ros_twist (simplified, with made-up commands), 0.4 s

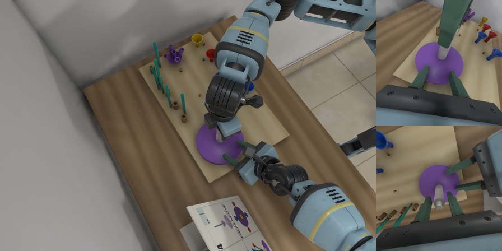R 583 -207 116, 1 0 -100, -11 99 0, 38. L 560 -156 49, 33 -71 -62, -91 -41 0, 50. Base. Camera 738 106 973, -8 -38 -92, -94 33 -6

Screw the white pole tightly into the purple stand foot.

right_twist: {linear: {x: -0.002, y: 0.003, z: 0.000}, angular: {x: -0.02, y: 0.00, z: 2.01}}
right_gripper: {position: 0.038}
left_twist: {linear: {x: 0.000, y: 0.000, z: 0.000}, angular: {x: 0.00, y: 0.00, z: 0.00}}
left_gripper: {position: 0.050}
cmd_vel: {linear: {x: 0.000, y: 0.000}, angular: {z: 0.000}}
